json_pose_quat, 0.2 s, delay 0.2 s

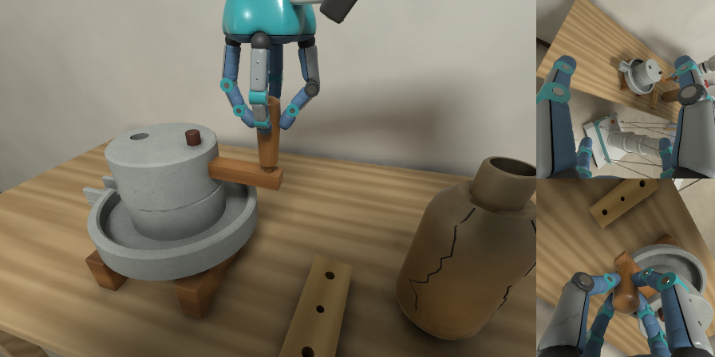R 423 -111 245, 0 0 -100, 49 87 1, 21, tips 0 -17 123, 18 0 122, 0 18 123, -17 0 123. L 412 494 455, 44 -69 -58, 36 -45 82, 126, tips 0 73 123, 73 0 123, 0 -73 123, -73 0 123. Base. Head -18 32. Camera 162 -27 337, 81 -26 -53, -30 -95 0
{"right": {"position": [0.423, -0.111, 0.245], "rotation": [0.001, 0.254, 0.967, 0.002], "gripper": 0.021, "thumb": [0.000, -0.017, 0.123], "index": [0.018, 0.000, 0.122], "middle": [0.000, 0.018, 0.123], "ring": [-0.017, 0.000, 0.123]}, "left": {"position": [0.412, 0.494, 0.455], "rotation": [0.445, 0.845, 0.274, 0.118], "gripper": 0.126, "thumb": [0.000, 0.073, 0.123], "index": [0.073, 0.000, 0.123], "middle": [0.000, -0.073, 0.123], "ring": [-0.073, 0.000, 0.123]}, "base": [0.000, 0.000, 0.000], "head": [-0.308, 0.557]}

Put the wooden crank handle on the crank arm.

{"right": {"position": [0.424, -0.110, 0.235], "gripper": 0.007, "thumb": [0.000, 0.001, 0.113], "index": [-0.003, 0.002, 0.110], "middle": [0.001, -0.007, 0.108], "ring": [0.008, 0.002, 0.108]}, "left": {"index": [0.074, 0.000, 0.123], "middle": [0.000, -0.073, 0.124], "ring": [-0.073, 0.000, 0.122]}, "head": [-0.307, 0.557]}
